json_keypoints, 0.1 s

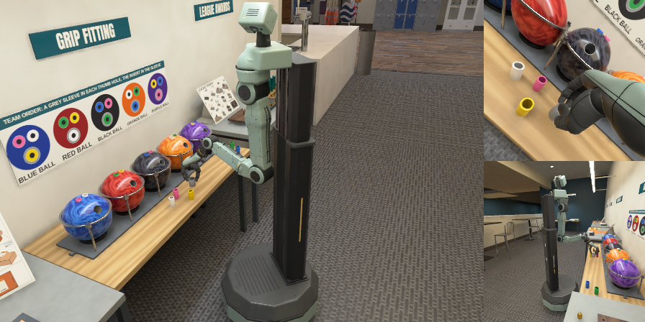R 358 -300 77, 1 -2 -100, 85 -53 2, 30, tips 19 30 149, 31 78 150, 8 80 150, -13 50 71. Base. Camera 552 1426 1100, -24 -85 -48, -96 29 -4
{"arm": {"points": [357.0, -297.6, 197.4, 337.0, -286.9, 76.9, 379.7, -313.5, 78.0], "thumb": [19.1, 29.7, 148.5], "index": [30.8, 78.3, 149.6], "middle": [8.0, 79.8, 149.5], "ring": [-13.3, 49.7, 70.9]}, "base": [0.0, 0.0, 0.000]}

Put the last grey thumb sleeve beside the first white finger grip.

{"arm": {"points": [393.4, -269.8, 220.1, 383.2, -265.9, 99.3, 413.6, -284.2, 101.4], "thumb": [20.5, 42.3, 145.9], "index": [29.8, 71.6, 147.8], "middle": [7.7, 74.5, 147.7], "ring": [-13.3, 50.6, 68.4]}}
